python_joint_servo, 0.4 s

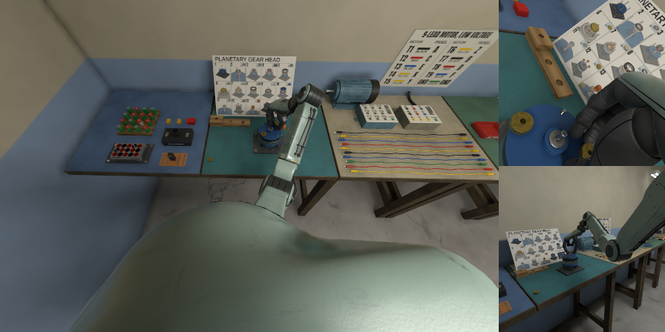R joints 42 36 85 30 -96 -47, 627 -340 1007, 1 -1 -100, 97 25 0, 27, tips 19 34 149, 31 78 150, 8 82 151, -13 48 80. Torso joints 688. Base. Camera 93 -19 1652, 48 -17 -86, -33 -94 0
arm.servo_j([0.734, 0.625, 1.476, 0.527, -1.681, -0.814])
arm.gripper.move(0.027)
arm.move_thumb(0.019, 0.034, 0.149)
arm.move_index(0.031, 0.078, 0.150)
arm.move_middle(0.008, 0.082, 0.151)
arm.move_ring(-0.013, 0.048, 0.080)
torso.move(0.688)
base.move(0.000, 0.000, 0.000)

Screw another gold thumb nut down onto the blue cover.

arm.servo_j([0.745, 0.730, 1.279, 0.527, -1.612, -0.867])
arm.gripper.move(0.023)
arm.move_thumb(0.019, 0.035, 0.149)
arm.move_index(0.031, 0.078, 0.149)
arm.move_middle(0.008, 0.076, 0.149)
base.move(0.000, 0.000, 0.001)
